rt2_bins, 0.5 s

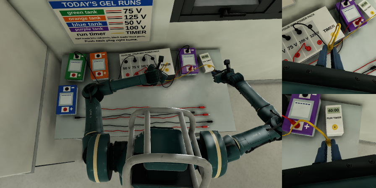R 529 -430 126, 57 13 -81, 37 -92 11, 12. L 501 -69 225, 50 -28 -82, -59 -80 -8, 12. Base. Camera 60 59 1193, 30 -1 -95, -3 -100 0

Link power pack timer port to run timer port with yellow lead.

0 150 114 108 155 108 108 255 150 101 67 99 112 146 255 128 128 128
